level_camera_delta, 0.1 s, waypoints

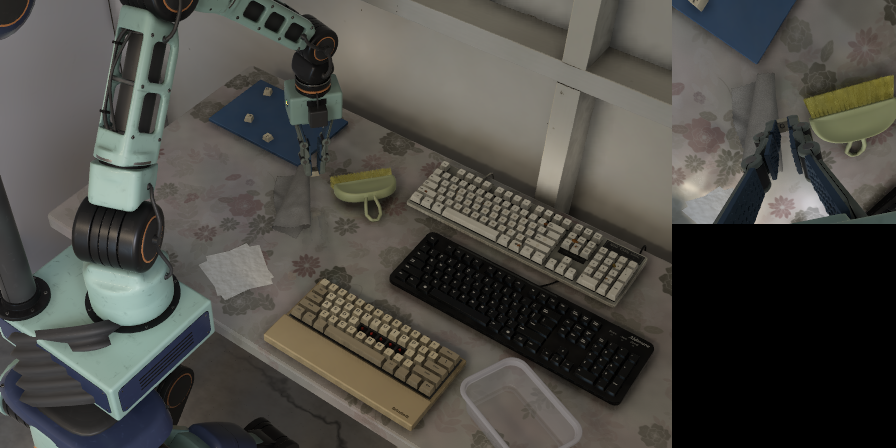R -37 1254 1405, 0 100 0, 98 0 22, 12. Base. Camera 1332, 0 71 70, 100 0 0

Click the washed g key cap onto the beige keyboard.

R534500358499544500488 B500501500
